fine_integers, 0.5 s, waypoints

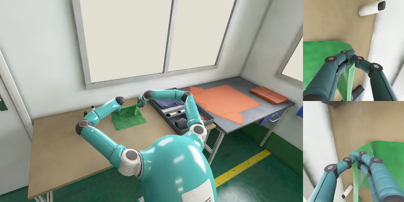R 665 -90 916, 63 1 -78, -78 0 -63, 0, tips 0 -1 144, 12 3 146, -12 3 148. L 670 131 918, 65 1 -76, 76 0 65, 0, tips 0 0 143, 12 -4 148, -12 -4 148. Base. Camera -370 435 1727, 70 -45 -55, -49 -87 8
66533,-9047,91630,-18214,18253,-6406,0,0,-102,14400,1151,347,14610,-1152,301,14816,66980,13098,91793,18108,18203,6695,0,0,-16,14315,1151,-397,14765,-1151,-408,14786,0,0,0

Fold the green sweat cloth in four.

65238,-9091,91411,-18219,18249,-6408,0,0,1941,13067,1152,-1355,13705,-1151,-1845,13549,65643,13091,91576,18116,18200,6694,0,0,-2010,13024,1151,1615,13635,-1152,1808,13584,0,16,0
